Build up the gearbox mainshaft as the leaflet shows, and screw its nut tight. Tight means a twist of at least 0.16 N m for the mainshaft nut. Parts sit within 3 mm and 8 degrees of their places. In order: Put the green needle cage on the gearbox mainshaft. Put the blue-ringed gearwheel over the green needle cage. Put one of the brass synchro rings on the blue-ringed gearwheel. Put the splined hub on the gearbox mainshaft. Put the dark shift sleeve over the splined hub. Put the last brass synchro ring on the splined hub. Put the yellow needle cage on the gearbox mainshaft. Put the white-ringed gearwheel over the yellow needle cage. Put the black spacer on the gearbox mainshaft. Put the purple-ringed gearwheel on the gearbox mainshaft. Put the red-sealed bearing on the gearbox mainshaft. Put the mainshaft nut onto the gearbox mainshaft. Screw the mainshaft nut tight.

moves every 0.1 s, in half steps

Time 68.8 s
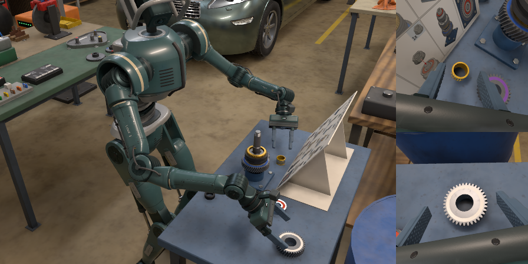C533 R568727458571568481474501403106e459693495 L585725567490571430401500515053e549695668

L495524474
L494536471
L496540476
L497540486
L500532496
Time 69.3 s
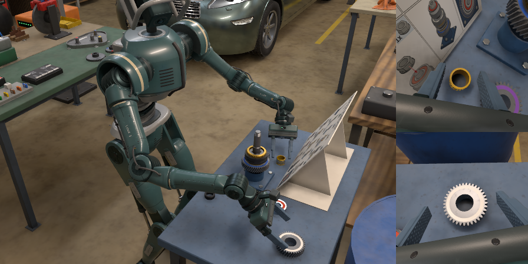C533 R568727458571568481474500403106e459693495 L584734561489570430401500516053e547698662

L500518500
hold
L500500500
L500500500500500500477
hold
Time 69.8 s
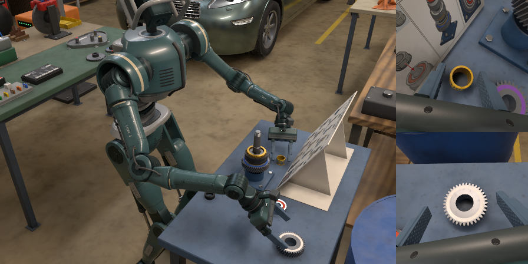C533 R568727458571568481474501403106e459693495 L584736561489570430401500515047e547698662

hold
hold
hold
hold
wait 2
L500478500
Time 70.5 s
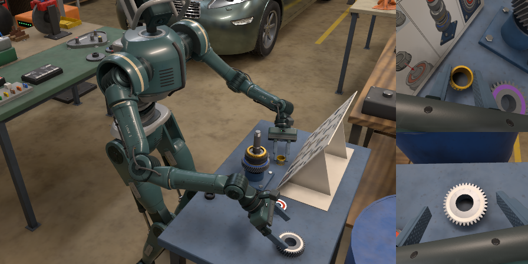C533 R568727458571568481474501403106e459693495 L584736561489571430401500515034e547698662

L498454499
L496424495
L487406490
L480398483
L471400478
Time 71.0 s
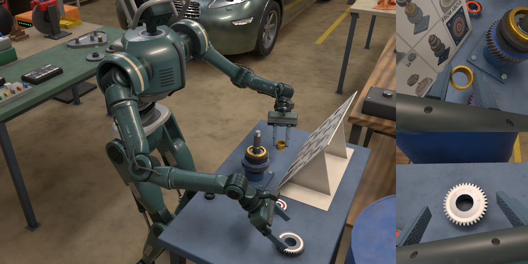C533 R568727458571568481474501403106e459693495 L581714559489571430401500515034e552693662

L469400474e522480476
L467400473
L466402472
L466404472
L459412468
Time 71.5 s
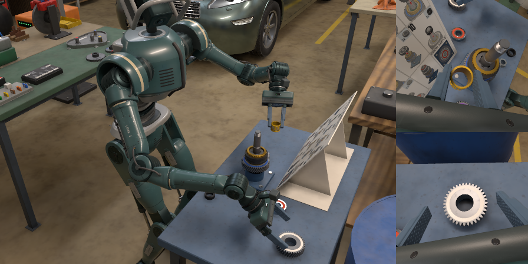C533 R568727458571568481474500403106e459693495 L572688552489571430401500515034e558686655

L451424461
L439454451
L429482443
L439498451
L457500467
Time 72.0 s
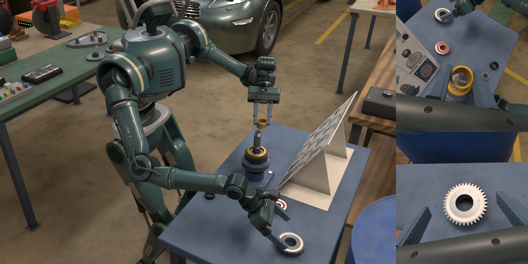C533 R568727458571568481474501403106e459693495 L557680540489571430401500516034e560683641

L477500484
hold
hold
hold
L499520497
L499542495
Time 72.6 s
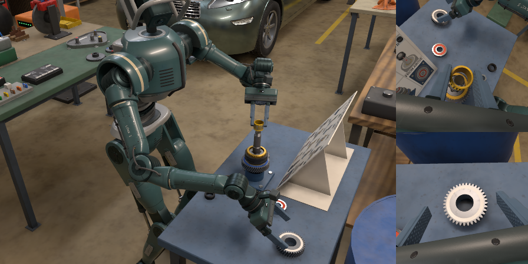C533 R568727458571568481474501403106e459693495 L554682538489571430401500516034e559684639

L499558497e481532512
L500562500
L500550500
L500536500
L500528500
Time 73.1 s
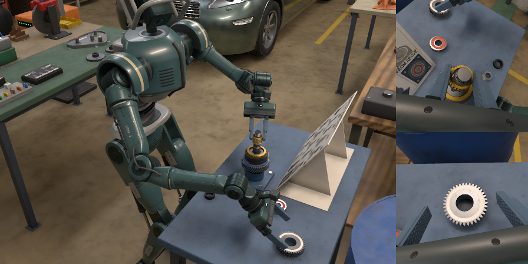C533 R568727458571568481474501403106e459693495 L554695537489571430401500516034e555690643

L500526500
L500526500
L502526501
L502530501
L500530500
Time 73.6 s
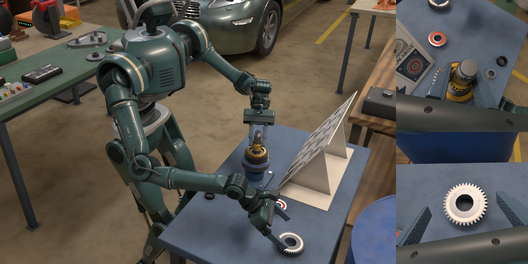C533 R568727458571568481474501403106e459693495 L554702537489571430401500516034e553693644

L500524500
L500516500
hold
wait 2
L500500500500500500500
hold
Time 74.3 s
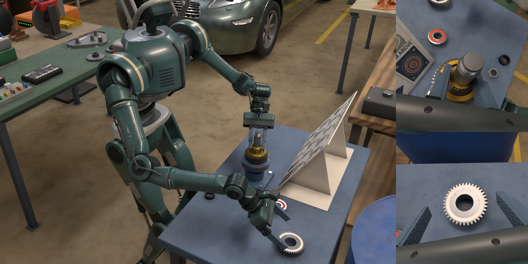C533 R568727458571568481474501403106e459693495 L555705537489570430401500515034e552694646

hold
hold
L501500498500500500510
L501500498500500500508
L500500500
hold
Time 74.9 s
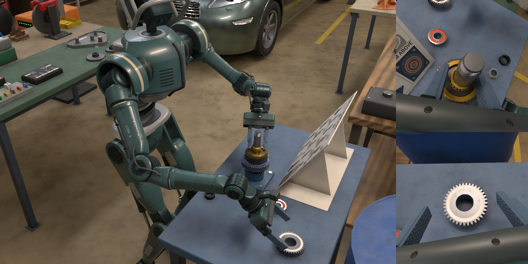C533 R568727458571568481474501403106e459693495 L555705537489570430401500515042e552694645

L500496507500500500509
L502486520
L507476539502500501540
L516474566503500499540
R505504499 L520490582503500499540
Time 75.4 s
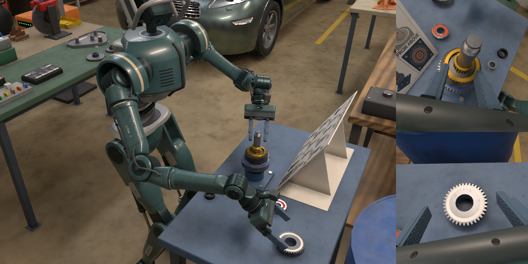C533 R568727458571568481474501403106e459693495 L557701548490571430401501515046e554692652

R518516494 L523528585500498500540
R526528492 L523560577500498500537
R524540491 L524576571502498501500
R518542494498500499500 L524576568502498501500
R509540496 L525576567
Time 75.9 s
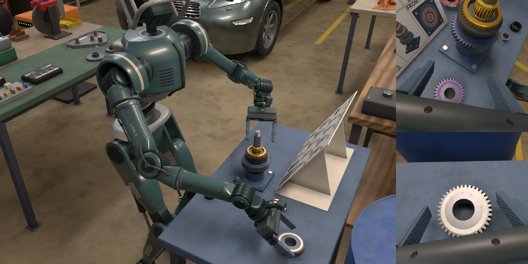C533 R573735456571568481474500403106e466692498 L563717567491571431401500513087e548693674

R503530499500502500470 L522568560503498499500
L517554548
R500506500500500500500 L510534530
R499500497 L503516514
hold
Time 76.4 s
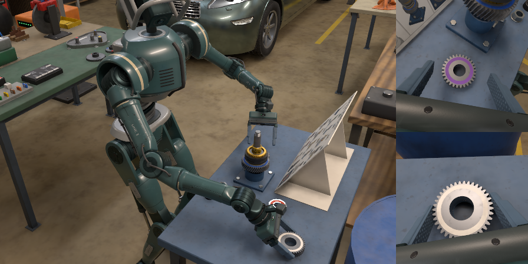C533 R573738456571568481474500403087e467692499 L566727576492572431401500513087e544691684

hold
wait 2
R500478500
R500454504500498500500
R500418516498494499500
R496394533498488496500 L499498502
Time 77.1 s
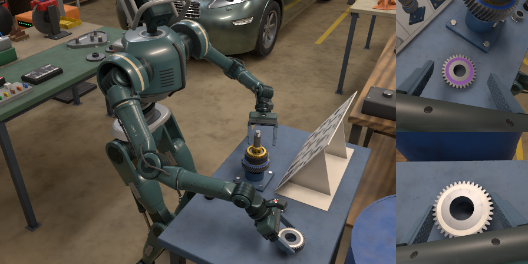C533 R573732458570569482476500403087e465692497 L566727576491572431401500513087e544692684

R489396552499480497500
R484408568501474498500
R484416577499472497500
R483418581499470497500
R484420584501468498500e489494491
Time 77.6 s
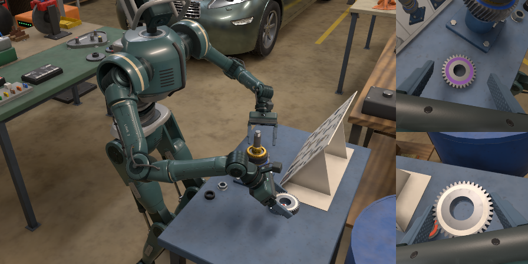C533 R569710474573568498497500400087e457689492 L566727576491572431401500513087e544691684

R484422584501468498500e495492492
R484424588499470497500
R481426592499470497500
R481432596501468498500
R481438596501468498500
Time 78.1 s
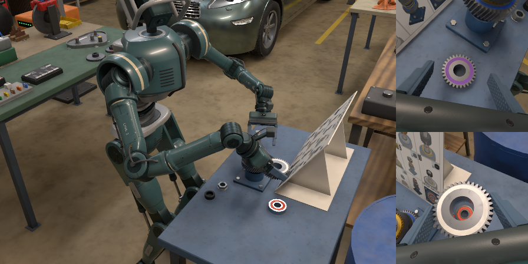C533 R564693497571569518524500403087e457687490 L566727576491572431401500513087e544691684

R481448601501472498500
R481454603499476497500
R480462605499480497500
R479470607501484498500
R479480604503488499500
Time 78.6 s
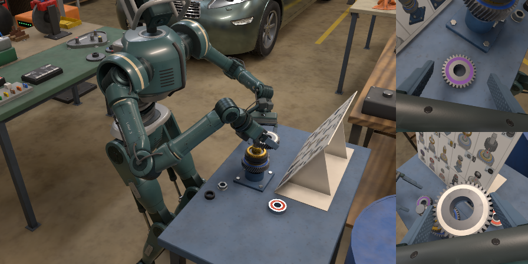C533 R559683523566568531543500410087e461686491 L566727576491572431401500513087e544691684

R478486597
R483490574e517516522
R488494551501498498500e513514517
R494496525
hold
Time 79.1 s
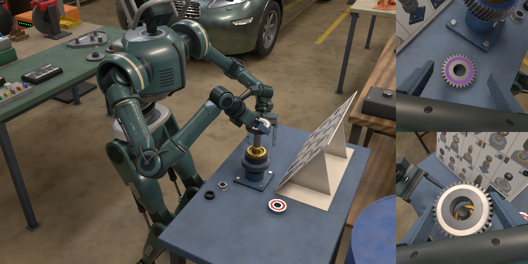C533 R556682540565568534546500411087e465689495 L566727576491572431401500513087e544692684

hold
hold
R501512503
R502534504
R502554504
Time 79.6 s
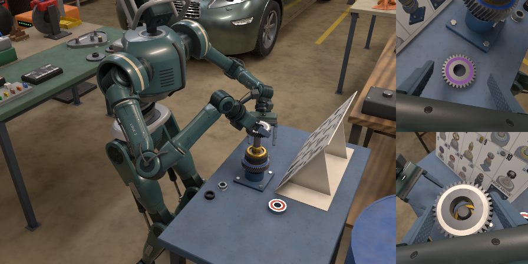C533 R556687541565568534546500411087e464691496 L566727576491572431401500513087e544692684

R499556502
R497546501
R498530499
R498522499
R497522501
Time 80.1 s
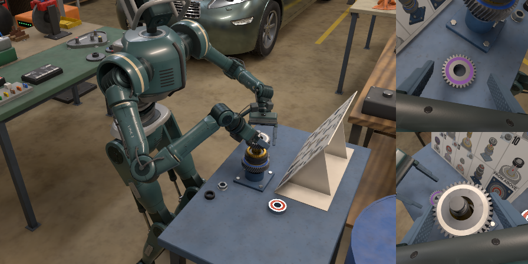C533 R557699541565568534546500411087e459696498 L566727576491572431401500513087e544692684

R497522501
R497520501
R498522499
R498524499
R498518499
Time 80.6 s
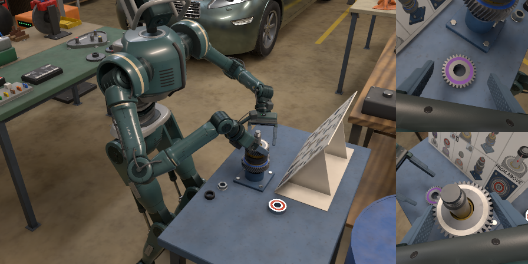C533 R556706541565568534546500411087e456698499 L566727576491572431401500513087e544692684

R498512499
hold
hold
hold
R498496499
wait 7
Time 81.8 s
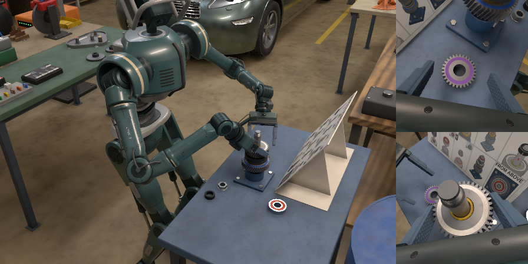C533 R556706541565568534546500411087e455699499 L566727576491572431401500513087e544692684

R500500500500500500510
R500500500500500500508
hold
hold
R496500500500500500509
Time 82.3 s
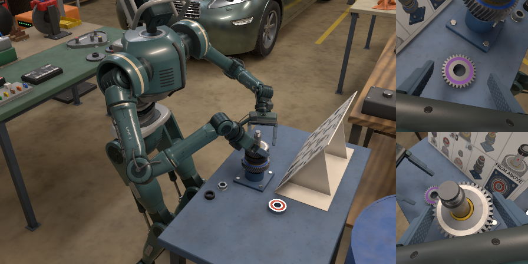C533 R556706541565568534546500411095e455699499 L566727576491572431401500513087e544692684

R484490492
R467478485500500500460
R445472471499502502460
R425478461499506502460
R417506456498508503464
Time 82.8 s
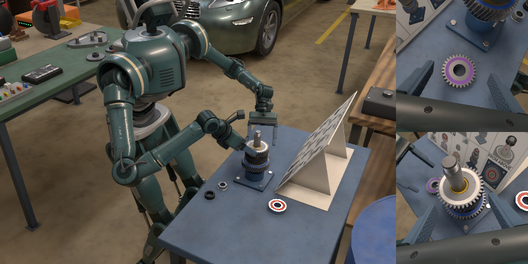C533 R543701534566568532544500410078e445696494 L566727576491572431401500513087e544692684

R417536456500510504500
R421556456499512506500
R425562459499514506500
R426562460498514503500
R425562459498512503500
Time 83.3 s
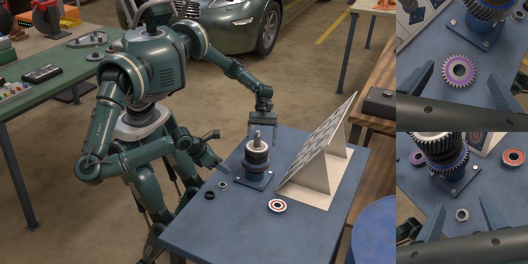C533 R523716523566571523533500406056e417691491 L566727576491572431401500513087e544692684

R425560459497512505500
R431556463497512505500
R447544472498510503500
R465530481499506502500
R483514490
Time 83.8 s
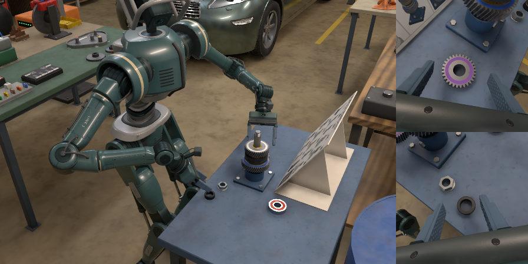C533 R509728515566573517525499403056e400679491 L566727576491572431401500513087e544692684

hold
hold
hold
Re497516512
Re493534526
Re491546537
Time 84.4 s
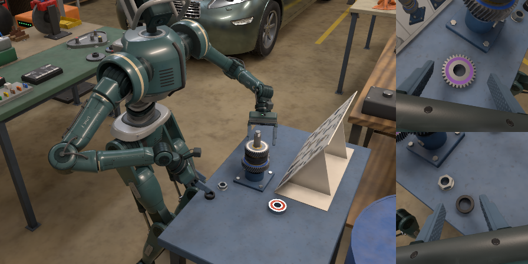C533 R508728515566573517525499403056e398681493 L566726576492572431401500513087e544691684

Re494550541
Re496544537
hold
hold
hold
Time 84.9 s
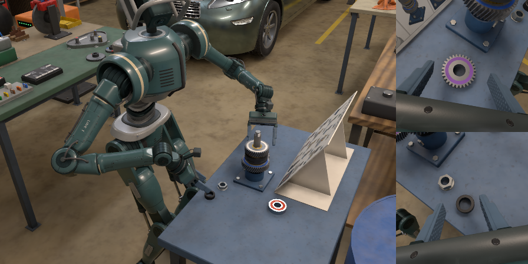C533 R508728515566573517525500403056e397689500 L566727576491572431401500513087e544692684

R509514501
R518528504
R525538506
R523542505
R515540502
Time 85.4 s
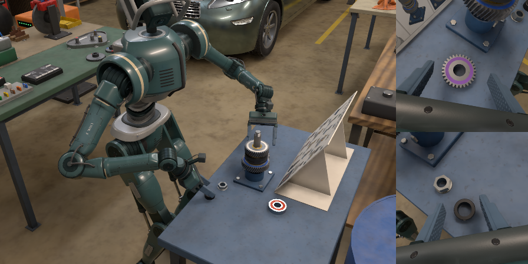C533 R513735516566573517525500403056e401695502 L566727576492572431401500513087e544692684

R504532500
R501516498
R500506500
hold
R500500500502500501470
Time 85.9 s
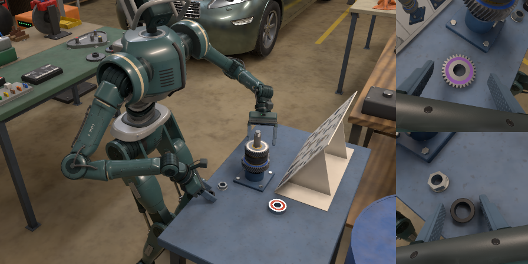C533 R514739516566573517525499403056e402697504 L566727576491572431401500513087e544692684

hold
R500500500500500500500
hold
hold
hold
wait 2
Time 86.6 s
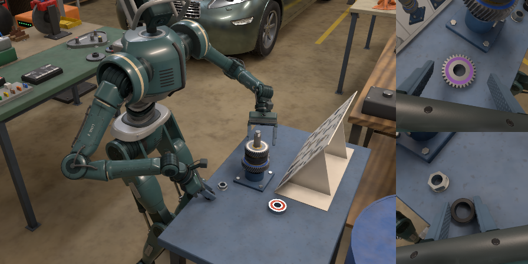C533 R514739516566573517525500403037e402697504 L566727576491572431401500513087e544692684

R500480500
R502456501
R510428504500498500500
R517414510500496500500
R529406518500492500500
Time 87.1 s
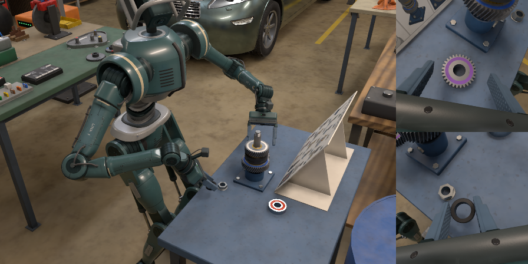C533 R515726517565574518526500404037e405695500 L566727576491572431401500513087e544692684

R539410524500490500500
R544412527500490500500
R547414526500490500500
R548414529500488500500
R551414529500488500500
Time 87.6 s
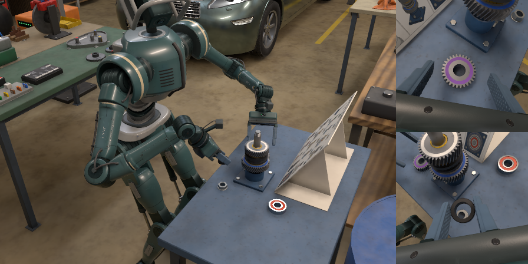C533 R527703524563574524535500407037e427696493 L566727576492572431401500513087e544692684

R551414529501488498500
R552418530501488498500
R559432534501490498500
R569448540500490500500
R577472542e598488527
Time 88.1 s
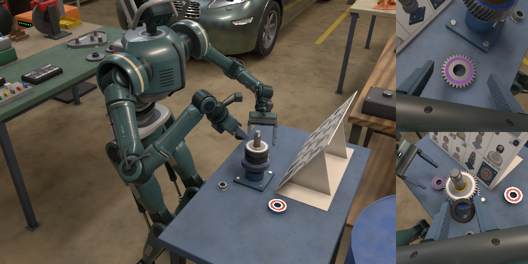C533 R542684533560574530545500411037e455691492 L566727576492572431401500513087e544692684

R579490544e586494536
R565500535501500498500
R545500523
R522500511
R507500504
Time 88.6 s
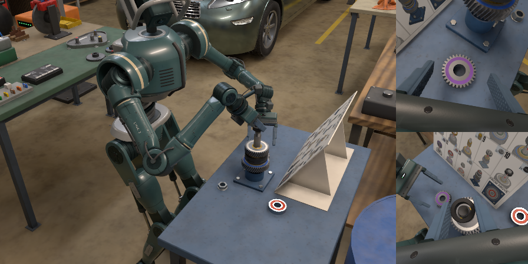C533 R556683541560574531546500411037e470689498 L566727576491572431401500513087e544691684

hold
hold
R502512501
R502524504
R501530503
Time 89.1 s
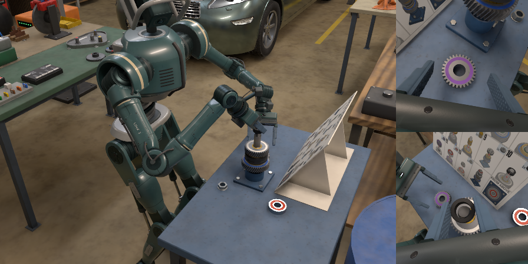C533 R557686541560573531546500411037e469691499 L566727576491572431401500513087e544691684

R500528500
R500528500
R500530500
R500536500
R500540500
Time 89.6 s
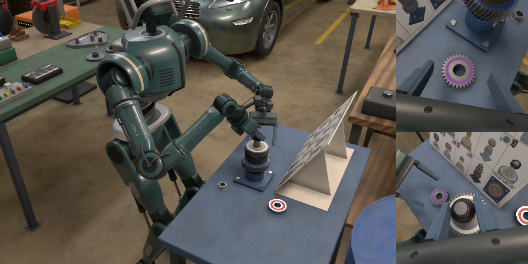C533 R556694541560573531546500411037e465694499 L566727576491572431401500513087e544691684

R500540500
R500536500
R500526500
R500518500
R500510500
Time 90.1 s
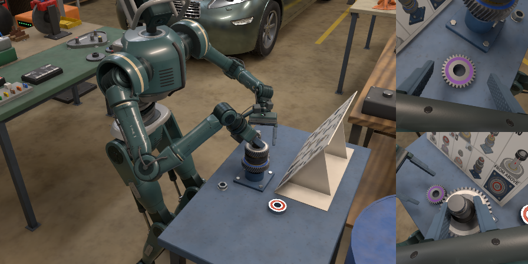C533 R556701541561573531546500411037e461697500 L566726576492572431401500513087e544691684

hold
hold
R500500500500500500500
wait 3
R500500500500500500510
R500500500500500500508
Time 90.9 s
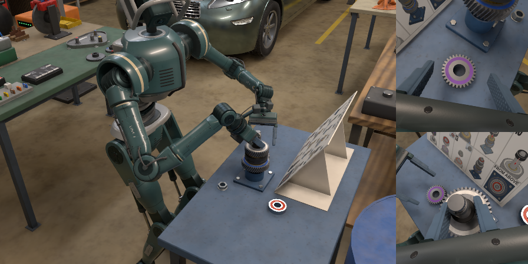C533 R556701541561573532546500411042e461697500 L566727576491572431401500513087e544691684

hold
hold
R495496497499500502509
R482482491
R469470474499500502531
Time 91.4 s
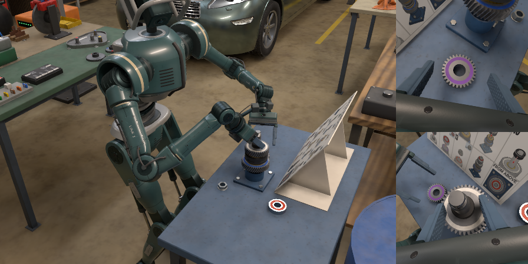C533 R554699540560573531546500411058e460696499 L566727576491572431401500513087e544691684

R460466447500500500500
R465482423501498498500
R488516413
R512546411501498498500 L500506496
R528564419502500497500 L499518486
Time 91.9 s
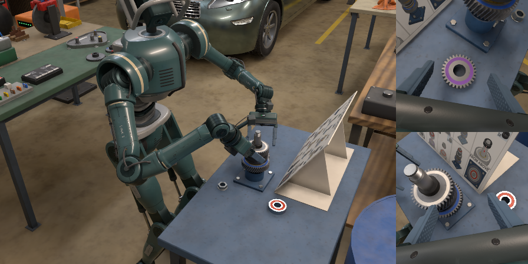C533 R551701520561572533547500412080e450693492 L566727575491572431401500513087e543692684

R537572424502500497500 L498530476
R541576429 L498538473
R545578434501498498500 L497542477
R547576438500498496500 L498538487
R542570446500500496500e537508520 L499530497500500500470
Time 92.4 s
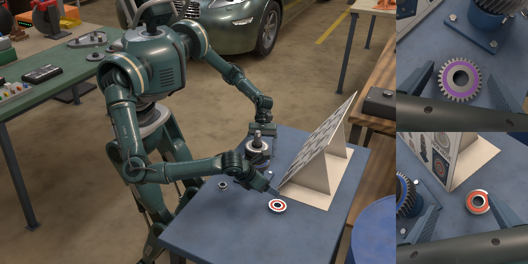C533 R562721502563570534548500412080e453695495 L566737570491572431401500513087e542696678

R534552460e533506518
R522534476 L500504500
R512514488
hold
hold
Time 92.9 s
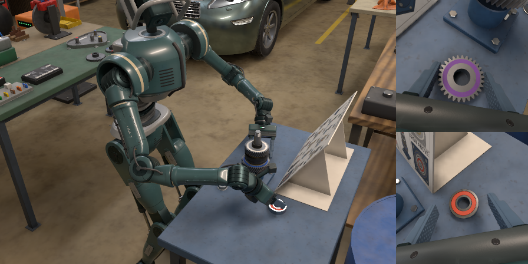C533 R566728498563570534548500412080e458695497 L566738570491572431401500513068e542697678

hold
hold
hold
L500476500
L501452498
L501418494
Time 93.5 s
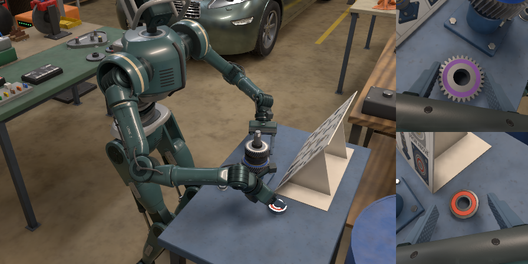C533 R566728498563570534548500412080e458695497 L566732570491573432401500513068e543696678

L496398491
L497386482
L494388475
L492392471
L492392471
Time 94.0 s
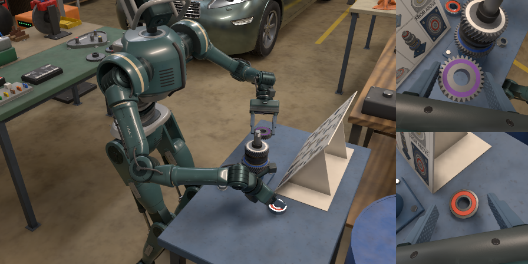C533 R566728498563570534548500412080e458695497 L564704565491572432401500513068e551689673

L492392471
L491396469
L483412455
L478436437
L473466418
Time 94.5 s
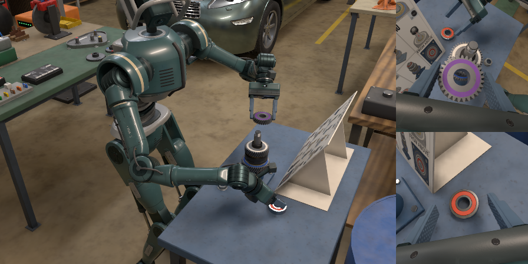C533 R566728498563570534548500412080e458695497 L560683552491572432401500513068e560682657

L471486410
L473496425498498499500
L480496448
L491498476
hold
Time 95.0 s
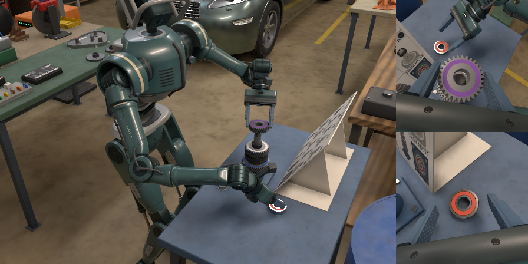C533 R566728498563570534548500412080e458695497 L555682538492572431401500512068e561681640

hold
hold
L498506499
L498516496
L497522498
